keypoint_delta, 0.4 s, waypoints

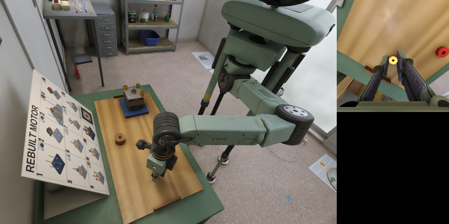R 41 580 279, 0 100 0, 47 0 88, 19. Base. Camera 646, 10 69 71, 99 -14 0

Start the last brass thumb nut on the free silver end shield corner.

R462472589523501503475500499 B500500500
